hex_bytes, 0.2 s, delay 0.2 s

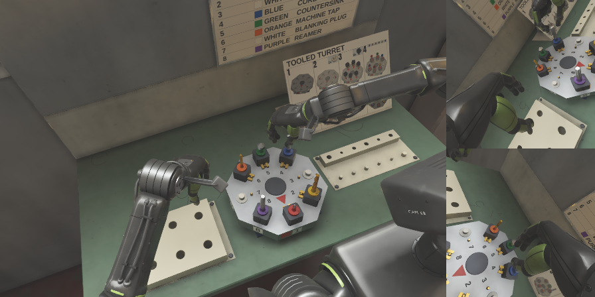R 102 681 566, -5 100 3, -81 -6 58, 20, tips 15 29 125, 24 65 125, 6 64 125, -10 40 66, -21 39 59. L -121 652 405, 0 100 0, -18 0 -98, 58, tips 15 -10 125, 24 -83 126, 6 -83 125, -10 -40 66, -21 -40 59. Base. Camera 929, -7 78 63, 100 10 0

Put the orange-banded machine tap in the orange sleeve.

6AA60D79583B810846C8C800800800800800800800800800800800800800800800800800800800800800651800800800800800800800800800800800800800800800800800800
